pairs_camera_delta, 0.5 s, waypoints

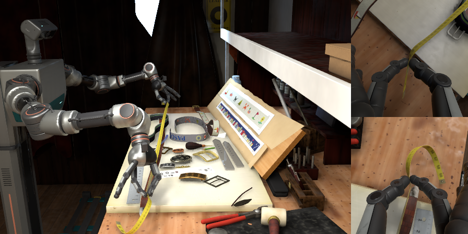R -88 227 1143, 16 92 -36, -96 5 -28, 0, tips 0 -8 146, 23 90 138, 0 7 149, -23 90 138. L -58 -97 2291, 44 87 -22, -77 24 -59, 0, tips 0 7 146, 23 -90 138, 0 -8 149, -23 -90 138. Camera 1546, -3 -96 -27

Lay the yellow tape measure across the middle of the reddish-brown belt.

R: position x=-4 y=+47 z=+15 rotation rx=+0.1 ry=-0.1 rz=-0.1 thumb thumb_x=+0 thumb_y=+6 thumb_z=-3 index index_x=+0 index_y=-1 index_z=+0 middle middle_x=+0 middle_y=-10 middle_z=-5 ring ring_x=+0 ring_y=-1 ring_z=+0 | L: position x=+0 y=+50 z=+3 rotation rx=-0.5 ry=-0.5 rz=-0.7 thumb thumb_x=+0 thumb_y=-7 thumb_z=-3 index index_x=+0 index_y=+0 index_z=+0 middle middle_x=+0 middle_y=+12 middle_z=-5 ring ring_x=+0 ring_y=+0 ring_z=+0
